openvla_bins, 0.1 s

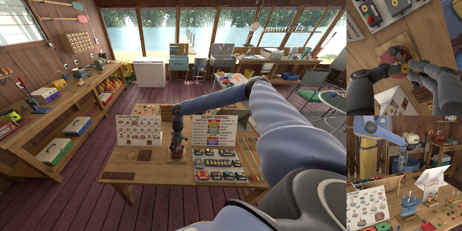R 32 255 939, 0 77 63, -52 54 -66, 13, tips 0 -18 158, 15 17 159, -15 18 160. Base. Camera 936, 0 -77 -63

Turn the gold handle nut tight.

128 128 128 127 103 108 31 128 127 128 128 129 128 128 129 128 128 128 128
